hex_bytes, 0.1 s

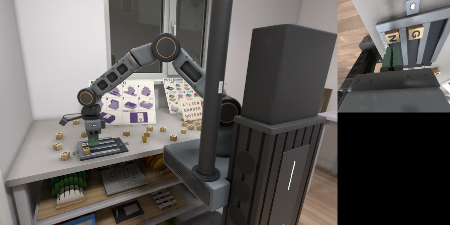R -296 320 698, 0 100 -1, -46 1 89, 2. Base. Camera 1119, 1 26 97, 100 -3 0

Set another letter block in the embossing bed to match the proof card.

8A28087EA80080C8818C7800800800
